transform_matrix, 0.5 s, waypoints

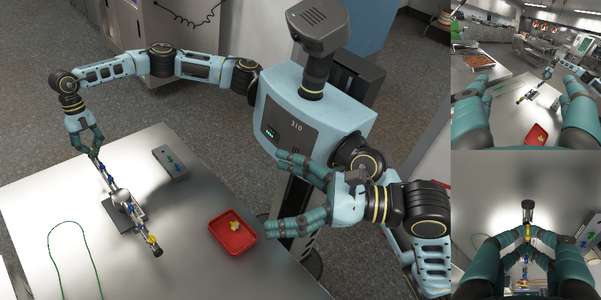R 557 -378 971, -2 31 -95, -100 -4 1, 0, tips 19 -5 130, 19 12 130, -19 5 130, -19 -5 130. L 414 230 1291, 60 -78 -19, -74 -63 24, 112, tips 19 66 131, 19 -66 131, -19 -66 131, -19 66 131. Base. Camera 723 439 1738, -47 -53 -70, -79 61 6
right matrix: 0.032 -0.999 -0.019 0.557 -0.949 -0.037 0.314 -0.378 -0.315 0.008 -0.949 0.971; gripper: 0.000; thumb: 0.019 -0.005 0.130; index: 0.019 0.012 0.130; middle: -0.019 0.005 0.130; ring: -0.019 -0.005 0.130
left matrix: 0.303 -0.740 0.600 0.414 0.000 -0.630 -0.777 0.230 0.953 0.236 -0.191 1.291; gripper: 0.112; thumb: 0.019 0.066 0.131; index: 0.019 -0.066 0.131; middle: -0.019 -0.066 0.131; ring: -0.019 0.066 0.131
base: 0.000 0.000 0.000

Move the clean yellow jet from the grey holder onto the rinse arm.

right matrix: 0.015 -1.000 -0.013 0.557 -0.949 -0.018 0.315 -0.378 -0.316 0.008 -0.949 0.964; thumb: 0.019 0.006 0.124; index: 0.019 -0.006 0.122; middle: -0.019 -0.013 0.120; ring: -0.019 0.012 0.120
left matrix: 0.303 -0.740 0.600 0.414 0.000 -0.630 -0.777 0.230 0.953 0.235 -0.191 1.291
